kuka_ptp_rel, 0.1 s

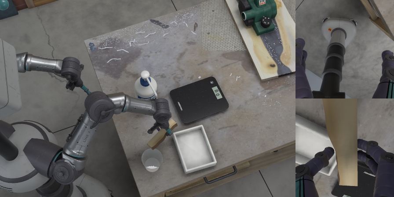R joints 127 3 -51 86 -143 57 50, 320 -407 131, -5 -11 -99, 33 94 -12, 24, tips 0 -18 96, 8 17 97, -8 17 97. L joints 123 -1 69 78 127 79 -21, 323 -43 186, 0 0 -100, 0 -100 0, 83, tips 0 50 96, 8 -49 97, -8 -49 97. Torso joints 379. Camera -175 -587 1519, 39 19 -90, 41 -91 -2

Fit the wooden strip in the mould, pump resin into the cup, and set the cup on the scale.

R: PTP_REL {A1 -0.63, A2 1.62, A3 -0.38, A4 -2.35, A5 -0.11, A6 0.54, A7 -4.02}
R: GRIP(8.8)
